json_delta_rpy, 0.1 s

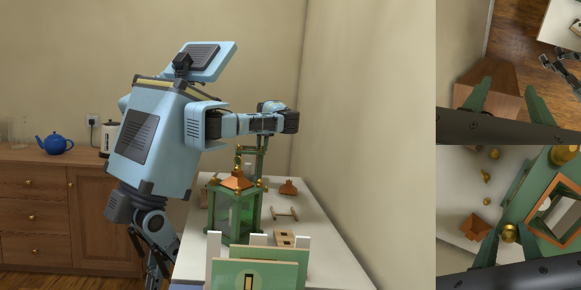R 528 -141 219, 1 0 -100, 5 100 0, 33. L 469 401 390, 0 0 -100, -70 -72 0, 55. Base. Camera -795 -1133 622, 69 69 -24, 71 -70 5

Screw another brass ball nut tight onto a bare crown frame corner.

{"right": {"position": {"x": 0.1, "y": 0.0, "z": 0.0}, "rotation": {"roll": 0.2, "pitch": 0.2, "yaw": 7.2}, "grip": 0.19}}
